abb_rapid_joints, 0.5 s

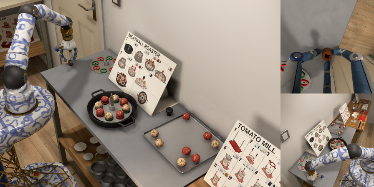R joints -51 51 -20 80 21 53 -50, 488 343 33, -2 0 -100, 25 97 0, 41, tips 0 -29 146, 24 15 146, -25 14 147. Torso joints 514. Base. Camera -270 -1454 1235, 46 64 -61, 81 -58 0
MoveAbsJ [-50.7,51.3,-19.8,80.4,20.6,52.6,-50.3], vmax, fine, tool0;
g_MoveTo 41.1;
Set_thumb [0.0,-28.9,146.1];
Set_index [24.5,14.6,146.4];
Set_middle [-24.6,14.1,146.7];
Set_torso [514.0];
Set_base [0.0,0.0,0.0];

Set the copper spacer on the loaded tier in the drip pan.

MoveAbsJ [-50.5,52.2,-19.4,80.6,20.8,51.2,-50.5], vmax, fine, tool0;
g_MoveTo 25.1;
Set_thumb [0.0,-20.9,144.7];
Set_index [14.8,9.3,143.9];
Set_middle [-14.8,8.7,143.9];
